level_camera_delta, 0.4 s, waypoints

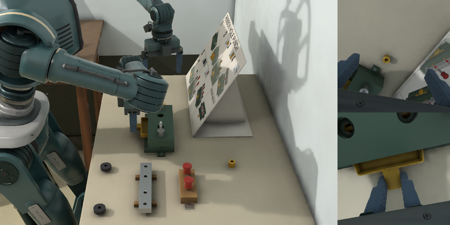R -113 836 1297, -1 100 1, 3 1 -100, 23. L -24 747 1499, -1 100 1, 93 0 37, 110. Base. Camera 1673, 0 52 85, 100 0 0

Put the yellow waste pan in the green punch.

R510500501500500500494 L500500500 B500500500
